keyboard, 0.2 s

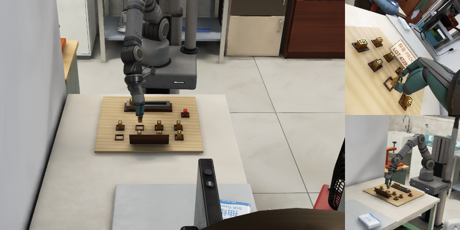R -93 935 1427, 0 100 1, 19 1 -98, 8, tips 13 23 104, 13 51 105, 5 37 58. Camera 1000, 1 55 84, 100 -3 0

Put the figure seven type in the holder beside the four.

> d1 r9 w8 q14 x8 middle 0 0 -1
